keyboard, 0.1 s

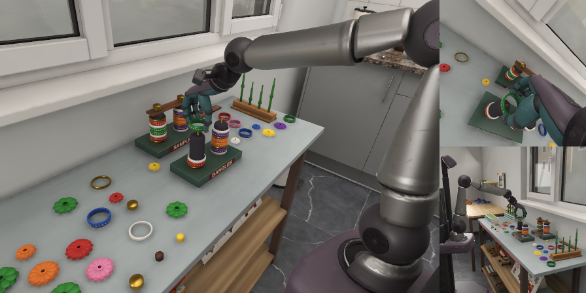R -34 361 698, 0 100 0, -74 0 67, 49, tips 16 13 124, 21 77 125, 4 78 125, -12 71 122, -27 74 110. Base. Camera 536, 4 53 85, 100 -8 0

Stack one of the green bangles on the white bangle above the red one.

> x15
